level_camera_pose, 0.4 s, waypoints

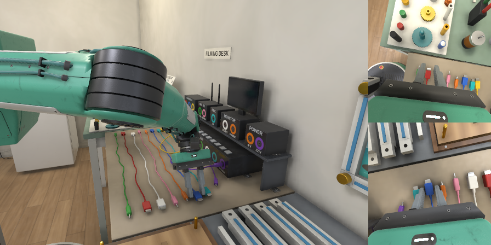R 38 385 552, 14 91 -40, -94 0 -34, 28. L -336 305 1098, -15 90 40, 93 -1 36, 23. Camera 400, 0 29 96, 100 -1 0
R510596388514591460406500466028 L416576524485590540593499536023

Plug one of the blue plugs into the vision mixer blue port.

R510595388516591461407501464000
